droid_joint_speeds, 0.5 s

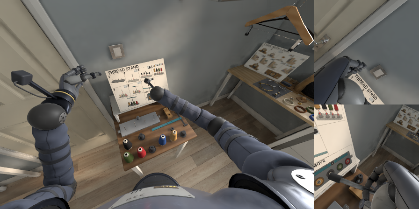R joints 46 16 -58 92 6 -102 109, 600 -89 230, 24 18 -95, 58 -82 0, 0, tips 18 35 106, 19 54 108, 7 45 63, -10 43 56, -22 42 51. L joints 13 21 2 142 12 -69 109, 529 226 523, 77 -64 -3, -63 -77 11, 96, tips 15 12 123, 21 -106 124, 4 -106 125, -13 -107 122, -28 -104 102. Torso joints 799. Base. Camera 126 -8 766, 63 -7 -77, -10 -99 0

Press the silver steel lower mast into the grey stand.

[-0.21, 0.22, 0.06, 0.53, -0.07, 0.27, 0.22, 1.00, -0.002, 0.000, 0.000, 0.000, 0.000, 0.000, 0.000, 0.000, 0.000, 0.000, 0.000, 0.000, 0.000, 0.000, 0.000, 0.00, 0.00, 0.00, 0.00, 0.00, 0.00, 0.00, 0.00, 0.000, 0.000, 0.000, 0.000, 0.000, 0.000, 0.000, 0.000, 0.000, 0.000, 0.000, 0.000, 0.000, 0.000, 0.000, 0.001, 0.000, 0.000, 0.000]
